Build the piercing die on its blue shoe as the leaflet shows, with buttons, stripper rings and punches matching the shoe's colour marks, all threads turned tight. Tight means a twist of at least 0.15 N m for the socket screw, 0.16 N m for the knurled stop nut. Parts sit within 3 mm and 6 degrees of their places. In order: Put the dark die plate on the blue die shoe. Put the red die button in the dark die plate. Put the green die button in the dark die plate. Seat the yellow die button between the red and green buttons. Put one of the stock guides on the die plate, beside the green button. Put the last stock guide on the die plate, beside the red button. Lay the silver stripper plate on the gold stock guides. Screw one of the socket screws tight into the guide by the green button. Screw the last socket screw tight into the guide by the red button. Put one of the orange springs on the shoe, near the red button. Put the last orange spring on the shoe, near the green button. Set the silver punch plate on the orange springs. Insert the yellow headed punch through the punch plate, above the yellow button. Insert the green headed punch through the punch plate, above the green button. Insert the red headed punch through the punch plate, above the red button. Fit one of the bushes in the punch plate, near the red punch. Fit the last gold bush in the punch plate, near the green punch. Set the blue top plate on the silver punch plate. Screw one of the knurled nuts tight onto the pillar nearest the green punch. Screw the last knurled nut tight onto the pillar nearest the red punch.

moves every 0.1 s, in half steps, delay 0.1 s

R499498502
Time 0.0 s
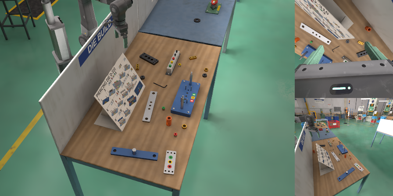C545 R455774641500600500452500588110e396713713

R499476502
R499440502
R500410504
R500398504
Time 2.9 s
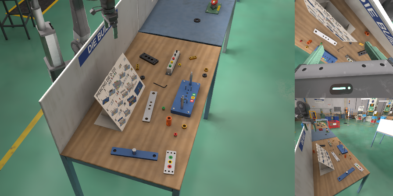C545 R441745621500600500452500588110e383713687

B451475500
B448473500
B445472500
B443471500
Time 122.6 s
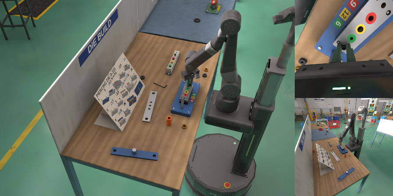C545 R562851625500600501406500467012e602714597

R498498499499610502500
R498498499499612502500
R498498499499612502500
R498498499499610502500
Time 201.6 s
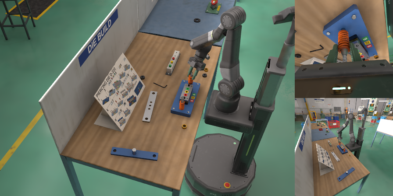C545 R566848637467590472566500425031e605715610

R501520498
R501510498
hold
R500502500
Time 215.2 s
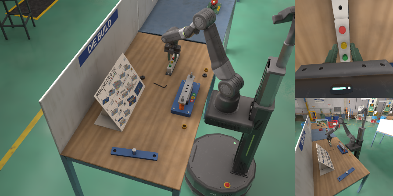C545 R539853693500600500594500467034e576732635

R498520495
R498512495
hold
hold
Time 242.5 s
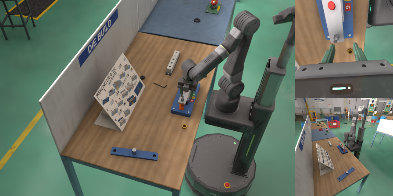C545 R552832576500600501594500467048e619712592

R493576443
R494578446
R494578446
R495572449
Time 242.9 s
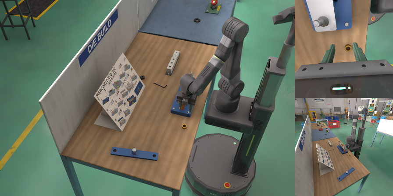C545 R550850562500600501594500467048e598716575

R495562456
R496550466
R498536476
R501520487
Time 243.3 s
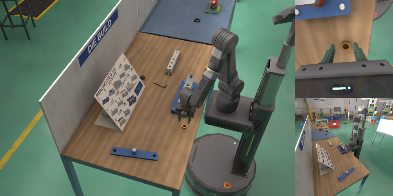C545 R549863552500600501594500467048e587722564

hold
R502500501
hold
hold
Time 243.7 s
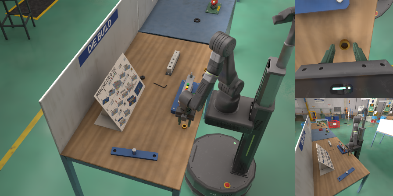C545 R549864551500600500594500467048e587722563

R502512501
R502522501
R502522501
R502512501
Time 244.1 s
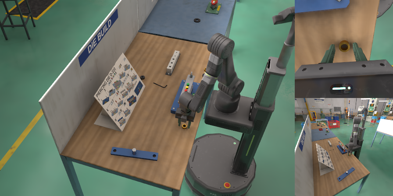C545 R549868551500600500594500467048e584724560

R502506501
hold
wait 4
R501498503
hold
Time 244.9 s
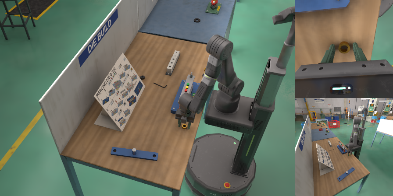C545 R549869551500600500594500467048e583724559

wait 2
R502498501500500500460
R502498501500500500460
R501500503500500500460
R501500503500500500460
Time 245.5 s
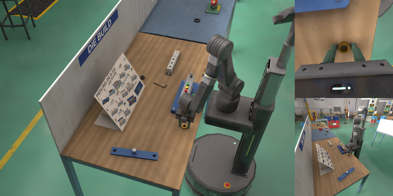C545 R549868551500600500594500467031e583724560

R502500501500500500490
R502500501500500500490
R501494503500500500490
R501482503
R501460510
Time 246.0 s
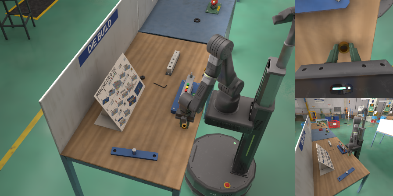C545 R549868551500600501594500467028e583724560

R500436525
R499422543
R499420555
R498422561
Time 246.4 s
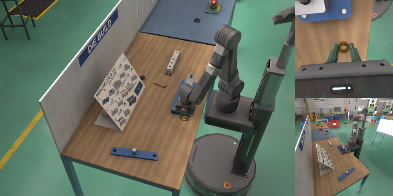C545 R549854558500600500594500467028e594718571

R497422563
R499422564
R498424565
R498436565
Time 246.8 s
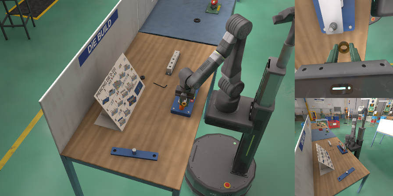C545 R548836571500600500594500467028e610713586

R498458561
R496486548
R498510529
R499516513
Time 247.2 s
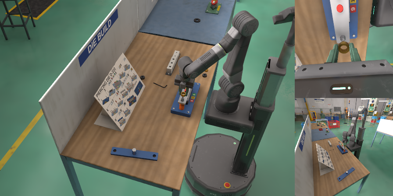C545 R548829583500600500594500467028e619712592

hold
R500502500
hold
hold
hold
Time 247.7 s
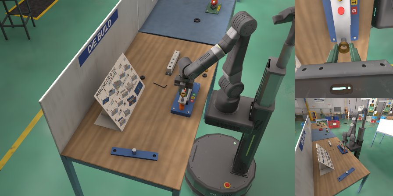C545 R547831583500600500594500467028e617712591

hold
R500500500
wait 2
R500502500
R500506500
R500512500
R502516501
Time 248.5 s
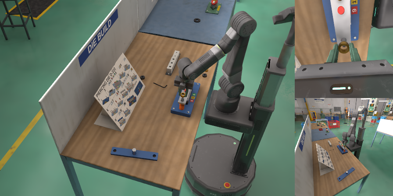C545 R547832583500600500594500467028e616712591

R502522501
R499526502
R499526502
R502526501
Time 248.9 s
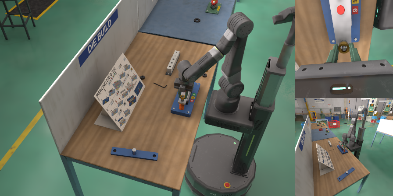C545 R547838584500600500594500467028e612713589

R502524501
R500520500
R500514500
R500508500
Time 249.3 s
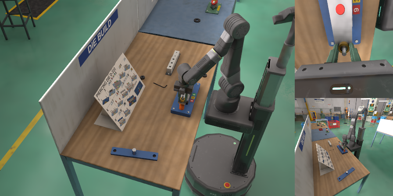C545 R547843584501600500594500467028e607713587

R500504500
hold
hold
R500502500499500502514
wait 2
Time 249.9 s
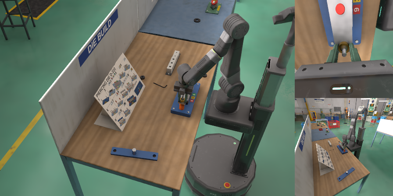C545 R547843583500600500594500467028e606713587

hold
hold
R502502501
R502486501
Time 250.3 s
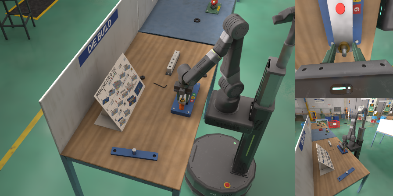C545 R547844583500600500594500467042e606713587

R502462501
R505450519500500500506
R514454549
R523466577
